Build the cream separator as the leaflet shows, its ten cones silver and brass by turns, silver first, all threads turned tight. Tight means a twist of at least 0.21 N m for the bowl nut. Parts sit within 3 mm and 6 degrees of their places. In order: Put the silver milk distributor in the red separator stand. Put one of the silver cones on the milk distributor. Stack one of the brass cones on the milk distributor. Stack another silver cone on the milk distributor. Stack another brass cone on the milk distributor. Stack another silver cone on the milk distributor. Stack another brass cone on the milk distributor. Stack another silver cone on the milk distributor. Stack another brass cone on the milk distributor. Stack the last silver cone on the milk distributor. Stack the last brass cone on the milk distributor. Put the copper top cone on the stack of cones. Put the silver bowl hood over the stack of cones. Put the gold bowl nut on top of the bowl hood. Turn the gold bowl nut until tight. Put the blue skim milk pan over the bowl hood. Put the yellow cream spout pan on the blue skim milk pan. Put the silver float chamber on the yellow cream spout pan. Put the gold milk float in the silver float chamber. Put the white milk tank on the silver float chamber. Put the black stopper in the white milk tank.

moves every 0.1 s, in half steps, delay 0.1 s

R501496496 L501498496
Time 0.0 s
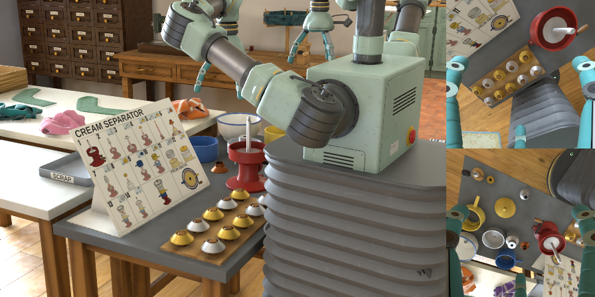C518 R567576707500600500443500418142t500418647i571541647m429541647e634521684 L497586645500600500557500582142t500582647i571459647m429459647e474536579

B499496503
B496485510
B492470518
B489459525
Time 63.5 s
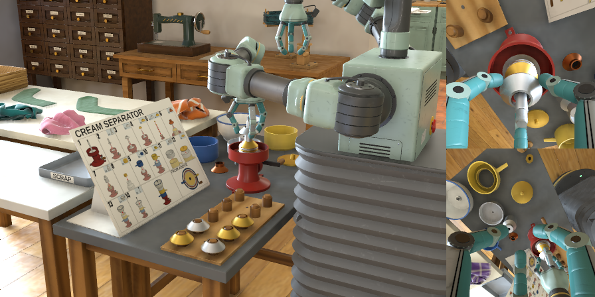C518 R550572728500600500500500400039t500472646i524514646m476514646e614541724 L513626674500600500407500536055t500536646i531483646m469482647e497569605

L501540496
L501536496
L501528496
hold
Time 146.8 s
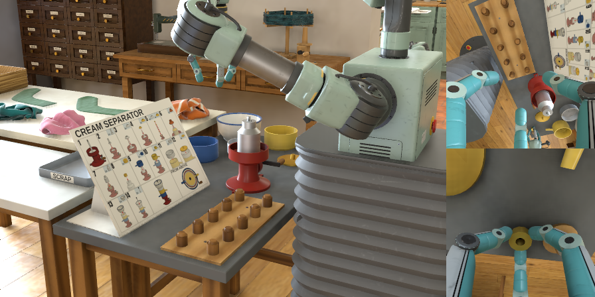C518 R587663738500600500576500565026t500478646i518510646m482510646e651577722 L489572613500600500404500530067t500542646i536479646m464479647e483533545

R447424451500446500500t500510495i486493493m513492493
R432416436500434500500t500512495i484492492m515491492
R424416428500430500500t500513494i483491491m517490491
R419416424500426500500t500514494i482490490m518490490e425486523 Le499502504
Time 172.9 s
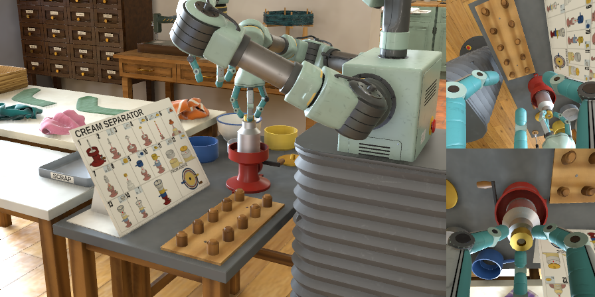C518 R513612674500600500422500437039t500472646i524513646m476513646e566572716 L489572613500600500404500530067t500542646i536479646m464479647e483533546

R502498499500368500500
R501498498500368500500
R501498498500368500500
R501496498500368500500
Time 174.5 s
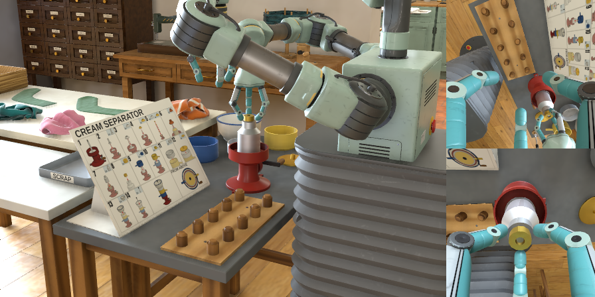C518 R513612674500600500576500565041t500472647i525514646m475514646e570553715 L489572613500600500404500530067t500542646i536479646m464479647e483533546

R502496499500366500500
R502498499500366500500
R502498499500366500500
R501498498500366500500
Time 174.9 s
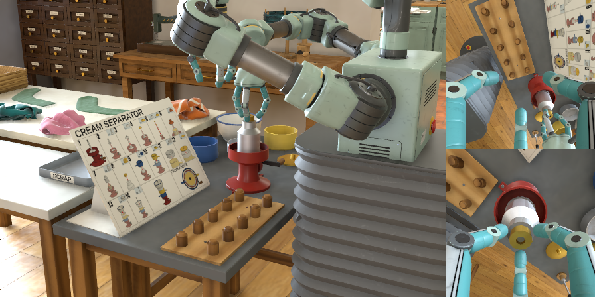C518 R513612674500600500507500600041t500472647i525514646m475514646e571550714 L489572613500600500404500530067t500542646i536479646m464479647e483533546

R502496499500366500500
R501498498500368500500
R502498499500390500500
R500498500500432500500
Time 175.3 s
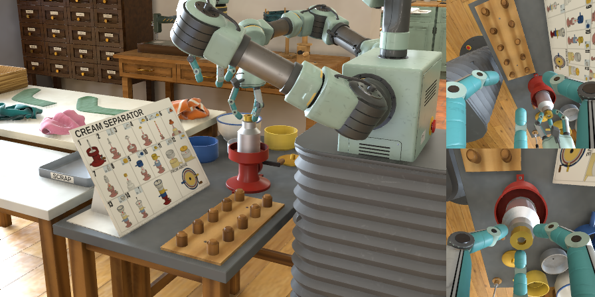C518 R513612674500600500434500575041t500472647i525514646m475514646e571547714 L489572613500600500404500530067t500542646i536479646m464479647e483533546

hold
hold
R502496499
hold
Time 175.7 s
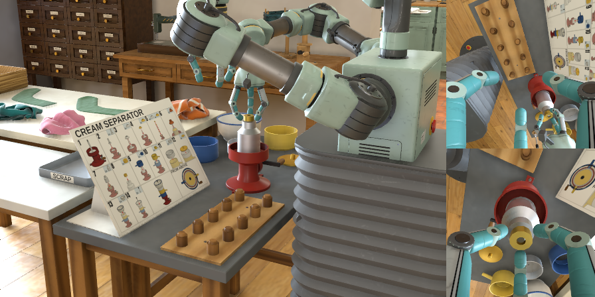C518 R513612674500600500420500560041t500472647i525514646m475514646e571546713 L489572613500600500404500530067t500542646i536479646m464479647e483533546

hold
R502498499
Rt500509500i493496500m507496500
Rt500512500i490495500m510495500
Rt500512500i490495500m511494500
Rt500501499i498499499m502500499
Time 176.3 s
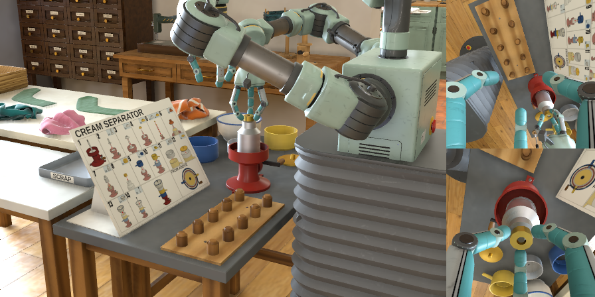C518 R513612674500600500420500560028t500479647i520511647m481511647e571546714 L489572613500600500404500530067t500542646i536479646m464479647e483533546

Rt500505496i492495495m507496495
Rt500511493i485491490m514492491
Rt500510495i487492493m511493494
Ri488493494m510494495
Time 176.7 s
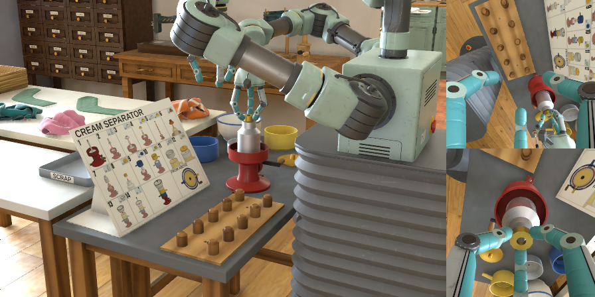C518 R513613674500600500420500560026t500479646i519511646m482510645e571546714 L489572613500600500404500530067t500542646i536479646m464479647e483533546

R502496499500526500500
R502496499500572500500
R502496499500614500500
R502496499500638500500
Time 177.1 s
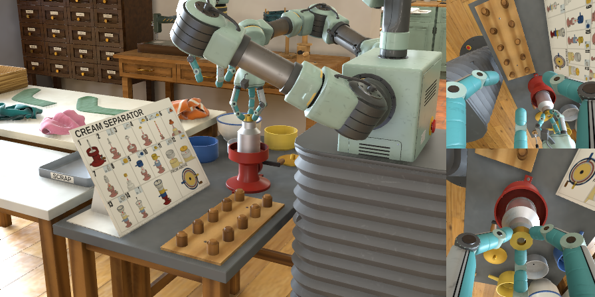C518 R513613674500600500437500577026t500479646i519510646m482510646e571548714 L489572613500600500404500530067t500542646i536479646m464479647e483533546

R502496499500644500500
R502496499500646500500
R502496499500648500500
R502496501502648501500
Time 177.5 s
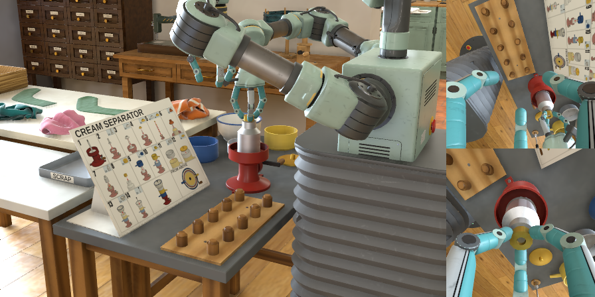C518 R513613674501600500516500599026t500479646i520510646m482510646e570551715 L489572613500600500404500530067t500542646i536479646m464479647e483533546

R502496501502648501500t500511495i486493493m511493494
R502496501502646501500t500513494i484492492m513492493e493530504
R502496501500646500500t500514494i483491491m515491492
R502496501500646500500
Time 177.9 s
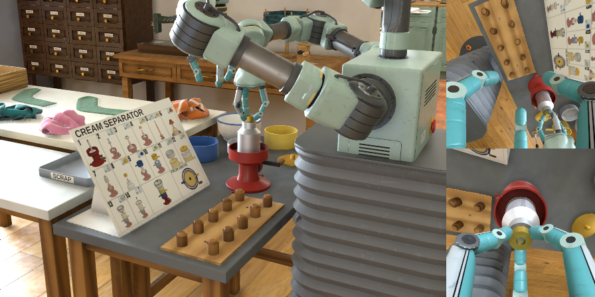C518 R513613674500600500586500551026t500479646i519510646m482509645e570555716 L489572613500600500404500530067t500542646i536479646m464479647e483533545

R504496501500648500500
R504496499502648501500
R504496499502648501500
R504496499500646500500
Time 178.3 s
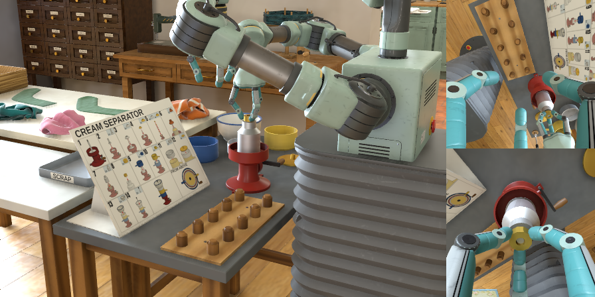C518 R513613674500600500594500467025t500479646i518510646m482509646e569560716 L489572613500600500404500530067t500542646i536479646m464479647e483533545

R504496501500646500500
R504496499500646500500
R504496499500646500500i485490491
R504496499500646500500
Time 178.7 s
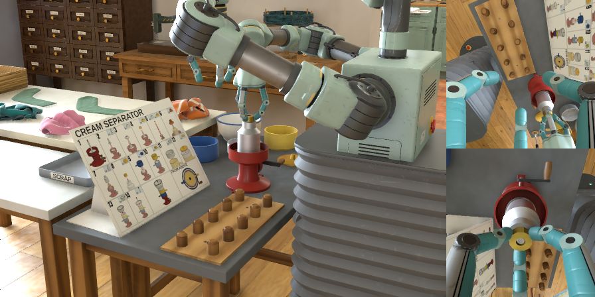C518 R513613674500600500535500406025t500480646i518511646m481509646e568565716 L489572613500600500404500530067t500542646i536479646m464479647e483533545

R504496499500646500500
R504496499500648500500
R504496499500648500500
R504496499500648500500e487542494
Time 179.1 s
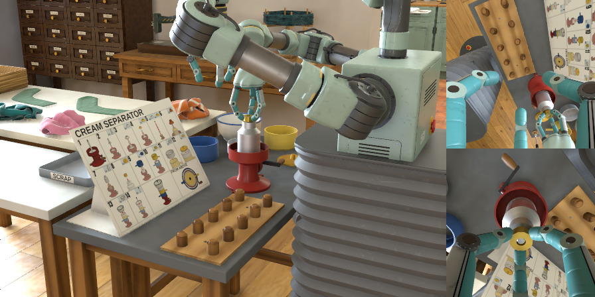C518 R513613674499600500451500413025t500480646i518511646m482510646e567570716 L489572613500600500404500530067t500542646i536479646m464479647e483533545

R505496497500620500500t500513494i484488491
R503496497498574499500
hold
hold
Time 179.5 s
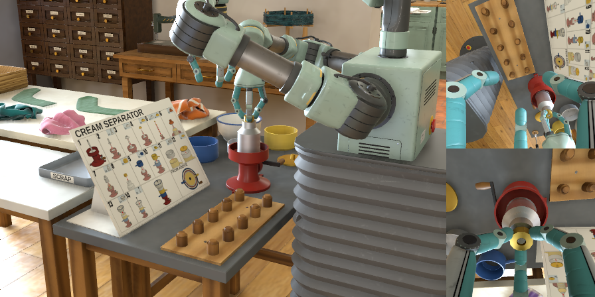C518 R513613674500600500409500459025t500480646i519510646m482510646e566575716 L489572613500600500404500530067t500542646i536479646m464479647e483532546

Rt500511495i486490493m512492493
Rt500512494i485489491m514491492
Rt500510496i487491494m512492494
Rt500503498i496497498m504497498
Rt500499500i501500500m499500500
Rt500498500i502501500m498501500
Rt500497500i503501500m497502500
Rt500496500i504502500m497502500
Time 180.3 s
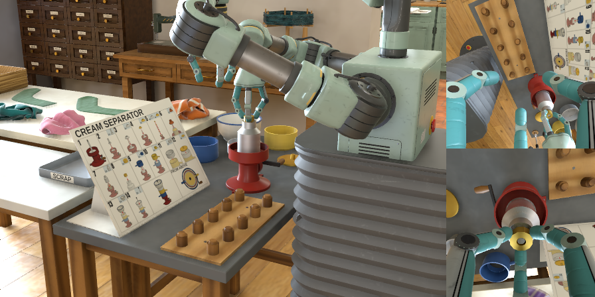C518 R513613674500600500408500461030t500478646i521511646m480512646e566575716 L489572613500600500404500530067t500542646i536479646m464479647e483532545

Rt500495500i503502500m496502500
hold
Rt500497500i501501500
hold
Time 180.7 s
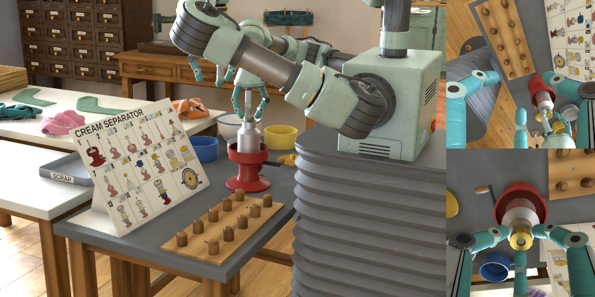C518 R513613674500600500408500461039t500473646i524513646m476514646e566575716 L489572613500600500404500530067t500542646i536479646m464479647e483532546

hold
R502498499502494501500
R502498499502482501500i500501500
R502498499500446500500
R502496499500410500500
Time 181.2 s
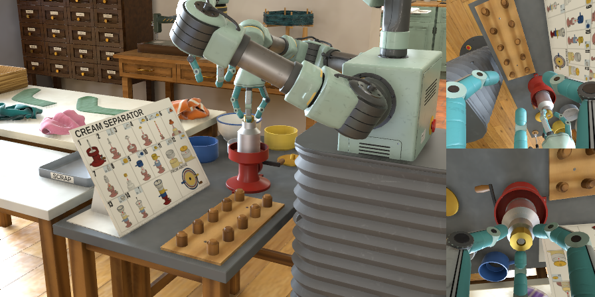C518 R513613674500600500411500455040t500472646i524514646m476514646e566574716 L489572613500600500404500530067t500542646i536479646m464479647e483532546

R502496499500384500500
R502496499500374500500
R502498499500372500500
R502498499500372500500
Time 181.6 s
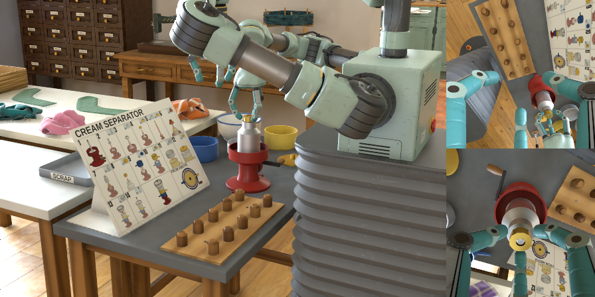C518 R513613674500600500458500409040t500472646i524514646m476514646e567568716 L489572613500600500404500530067t500542646i536479646m464479647e483532546

R501498498500372500500
R502498499500372500500
R502496499500372500500
R502496499500372500500
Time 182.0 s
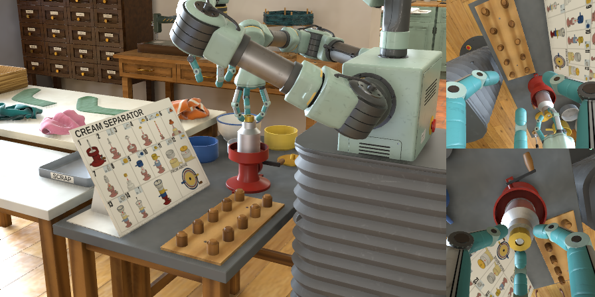C518 R513613674500600500533500405040t500472646i524514646m476514646e568563716 L489572613500600500404500530067t500542646i536479646m464479647e483532546

R502496499500370500500
R501496498500370500500
R500498500500372500500
R501498498500372500500
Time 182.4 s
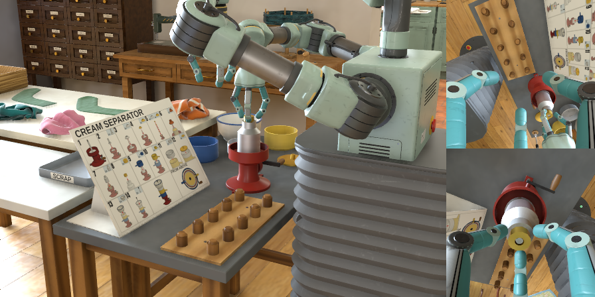C518 R513613674500600500589500455040t500472646i524514646m476514646e569558716 L489572613500600500404500530067t500542646i536479646m464479647e483532546

R502498499500372500500
R502498499500370500500
R502496499499370502500e501488496
R502498499499370502500
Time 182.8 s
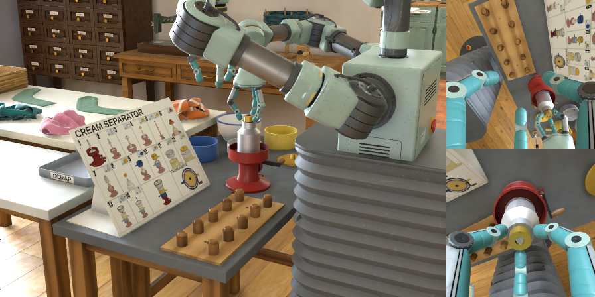C518 R513613674501600500596499530040t500472646i524514646m476514646e570554715 L489572613500600500404500530067t500542646i536479646m464479647e483533546

R502498499500372500500
R502496499500372500500
R501496498500372500500
R501496498500378500500
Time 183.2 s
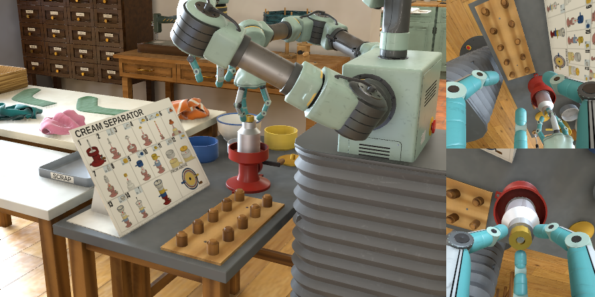C518 R513613674500600500548500588040t500472646i524514646m476514646e570552715 L489572613500600500404500530067t500542646i536479646m464479647e483533546

R502498499500414500500
R502498499500454500500
hold
hold
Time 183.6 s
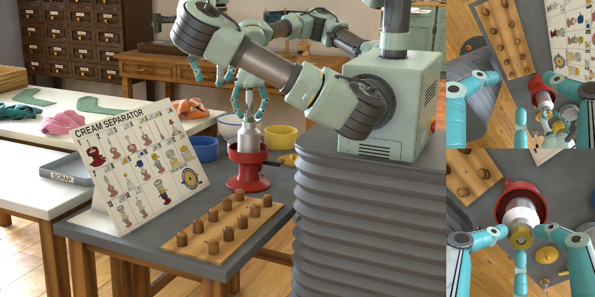C518 R513613674500600500503500600040t500472646i524514646m476514646e571550714 L489572613500600500404500530067t500542646i536479646m464479647e483533546

hold
hold
Rt500507500i494496500m506497500
Rt500511500i491494500m509495500
Rt500511500i490494500m510495500
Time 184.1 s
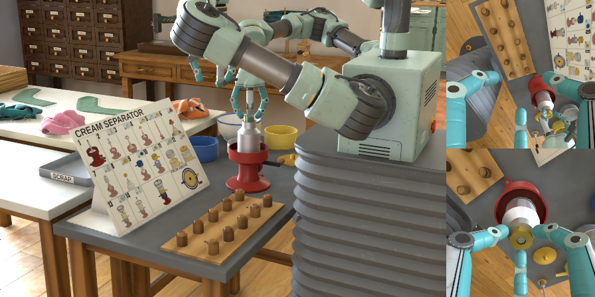C518 R513613674500600500502500600031t500477646i521512646m479512646e571550714 L489572613500600500404500530067t500542646i536479646m464479647e483533546

Rt500505500i496498500m504498500
Rt500506496i490494494m507496495
Rt500514492i481488488m517490489
Ri481488488
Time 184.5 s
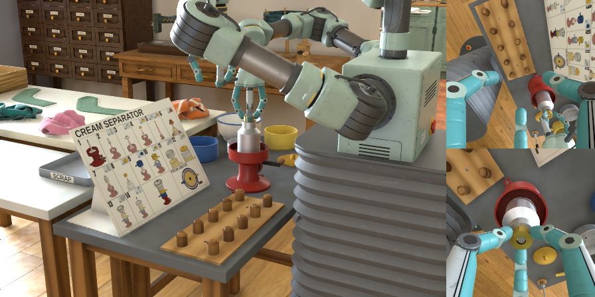C518 R513613674500600500502500600026t500479646i519511646m482510646e571550714 L489572613500600500404500530067t500542646i536479646m464479647e483533546

Rt500513494i483490490m515491492
R502496499500526500500t500512494m515492492
R502496499500570500500
R502496499500610500500
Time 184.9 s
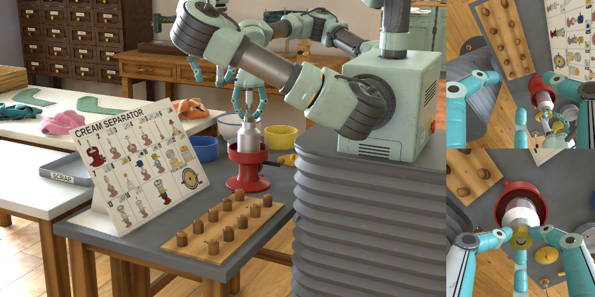C518 R513613674500600500517500599025t500479646i519510646m483510645e570551715 L489572613500600500404500530067t500542646i536479646m464479647e483533546

R502496499500630500500
R502496499500638500500
R502496499500640500500
R502496501500640500500
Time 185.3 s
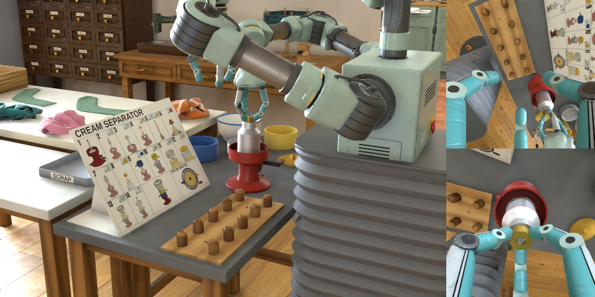C518 R513613674500600500582500557025t500479646i519510646m483510645e570554715 L489572613500600500404500530067t500542646i536479646m464479647e483533546

R502496501500640500500
R502496501502640501500
R502496499502640501500t500515493i481489489m517490490
R504496499500640500500t500517491i479488487m519489488
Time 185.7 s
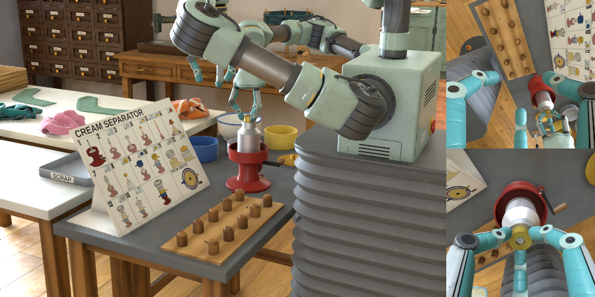C518 R513613674500600500598500478025t500479646i518510646m482510645e569558716 L489572613500600500404500530067t500542646i536479646m464479647e483533545

R504496501500640500500t500519490i476486485m522488486e491534502
R504496501500640500500m522488487
R504496499500640500500
R504496499500620500500
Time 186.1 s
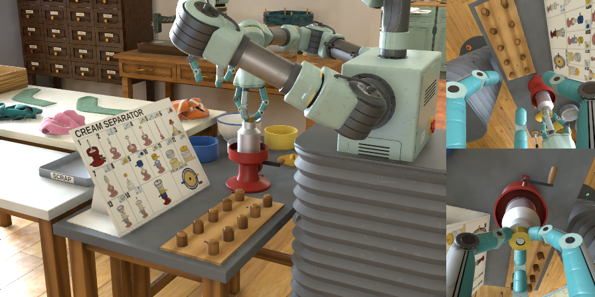C518 R513613674500600500549500413025t500479645i518510645m482510645e568563716 L489572613500600500404500530067t500542646i536479646m464479647e483532545

R504496499500582500500
R504496499500548500500
R504496499500528500500
R504496499501522498500
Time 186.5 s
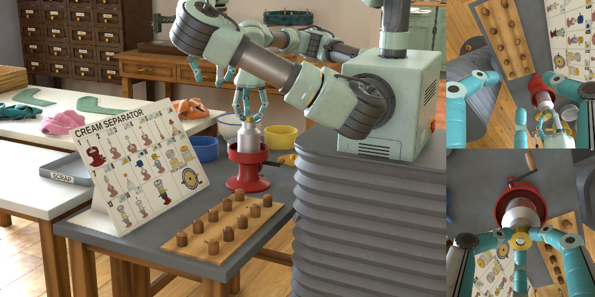C518 R513613674499600500512500401025t500480645i518510645m482510645e568566717 L489572613500600500404500530067t500542646i536479646m464479647e483533545

R504496499501520498500
R504496499500520500500
R504496499500520500500
R504496499500520500500
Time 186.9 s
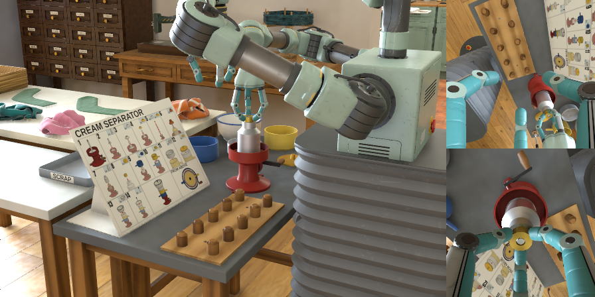C518 R513613674500600500499500400025t500480645i518510645m482510645e568566716 L489572613500600500404500530067t500542646i536479646m464479647e483533545

R504496499500520500500
R504496499500520500500
R504496499500520500500
R504496499500522500500
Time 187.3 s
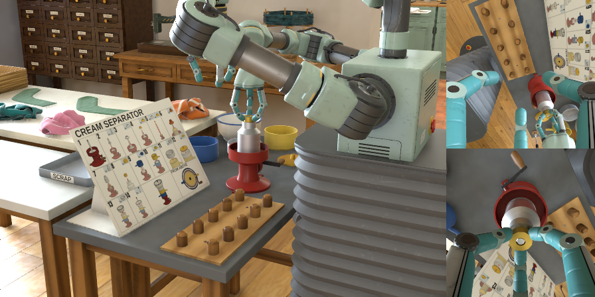C518 R513613674500600500487500401025t500480645i518510645m482510645e568567716 L489572613500600500404500530067t500542646i536479646m464479647e483533545

R504496499500522500500
R504496499500520500500
R504496499501520498500
R504496499501520498500
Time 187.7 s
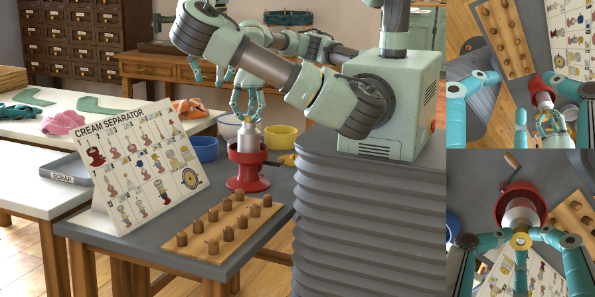C518 R513613674500600500474500403025t500480645i518510645m482510645e567568716 L489572613500600500404500530067t500542646i536479646m464479647e483533545

R504496499500520500500
R504496499500520500500
R504496499500520500500
R505496497500520500500
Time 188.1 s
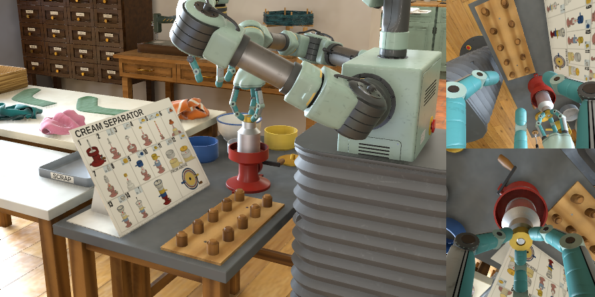C518 R513613674500600500462500407025t500480645i518510645m483510645e567569716 L489572613500600500404500530067t500542646i536479646m464479647e483533545

R505496497500520500500
R504496499500516500500
R504496499501510498500
hold
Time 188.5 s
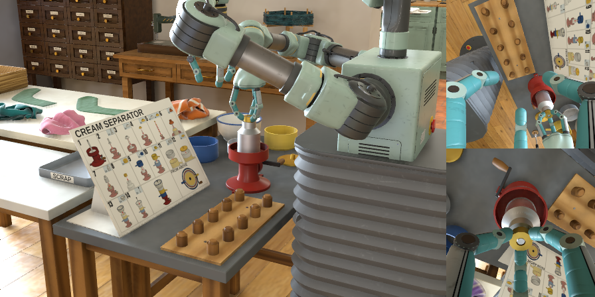C518 R513613674500600500453500412025t500480645i518510645m483510645e567570716 L489572613500600500404500530067t500542646i536479646m464479647e483533545

hold
hold
R505496497500506500500
R505496497500512500500
R505496497500518500500
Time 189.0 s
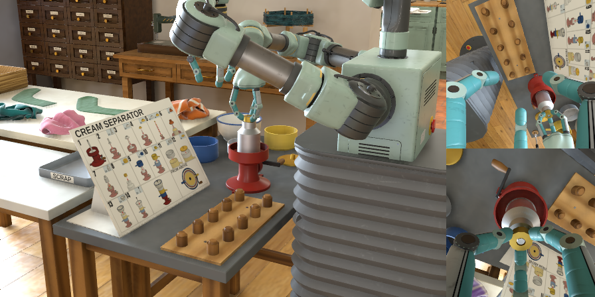C518 R513613674500600500450500413025t500480645i518510645m483510645e567570716 L489572613500600500404500530067t500542646i536479646m464479647e483532545

R504496499500520500500
R505496497500520500500
R505496497500520500500
R505496497500520500500
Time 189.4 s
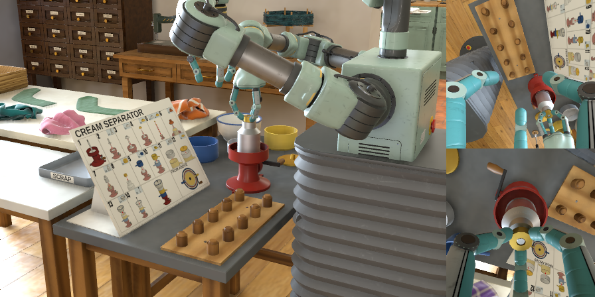C518 R513613674500600500440500420025t500480645i518510645m483510645e567571716 L489572613500600500404500530067t500542646i536479646m464479647e483532545

R505494497500520500500
R505494497500520500500t500518491i477486485m521486486
R505496497500520500500
hold
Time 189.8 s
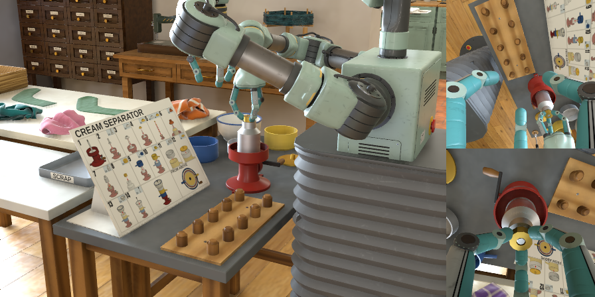C518 R513613674500600500431500428025t500480645i519509645m484512645e567572716 L489572613500600500404500530067t500542646i536479646m464479647e483532545

Ri475488485m519483486
hold
R505494497501500498500i474490485
hold
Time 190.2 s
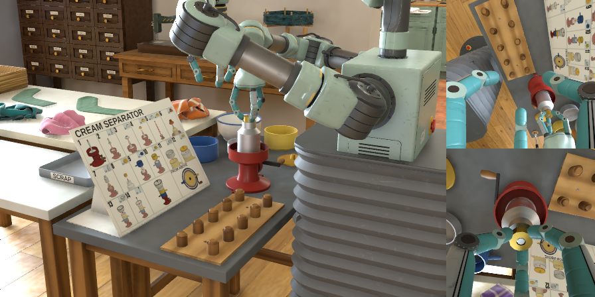C518 R513613674499600500428500431025t500480645i519508645m484512645e567572716 L489572613500600500404500530067t500542646i536479646m464479647e483532545

hold
Ri474490485m518481486
R505496497500504500500
R505496497500510500500
R505496497500516500500
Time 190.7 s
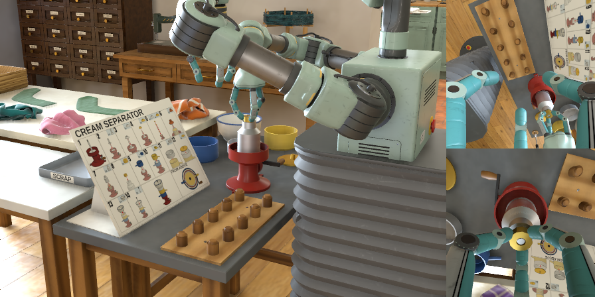C518 R513613674500600500427500432025t500480645i519508645m484512645e566572716 L489572613500600500404500530067t500542646i536479646m464479647e483532545

R505496497500520500500i473491485m518480486
R505496497500522500500
R505496497500522500500i473493485m517479486
R505496497500522500500
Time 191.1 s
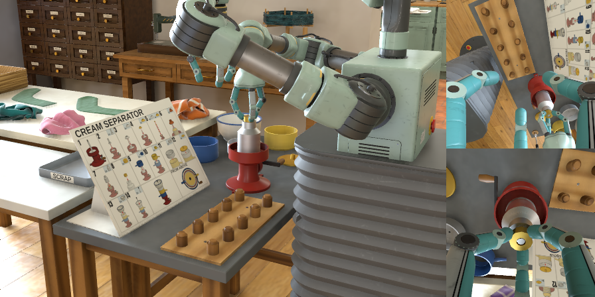C518 R513613674500600500420500441025t500480645i520507645m485513645e566573716 L489572613500600500404500530067t500542646i536479646m464479647e483532545

R503496497500522500500i472495485m516476486
R502496499500518500500
Ri474497486m516474485
R501496502500506500500
